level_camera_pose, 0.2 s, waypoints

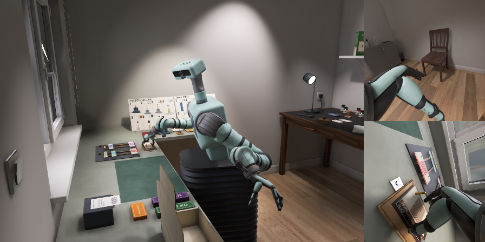R -259 629 1854, -12 91 39, -96 0 -29, 42, tips 12 2 105, 12 76 105, 5 36 59. L 285 533 865, -18 82 -54, -94 2 34, 81, tips 13 10 103, 18 -89 104, 3 -90 105. Base. Camera 649, -1 24 97, 100 2 0
R435657714488591539404500471042t500500500i500500500m500500500 L571633466482582446406502534081t500500500i500500500m500500500 B500500500

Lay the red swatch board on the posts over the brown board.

R436657714488591539405500470042m500500503
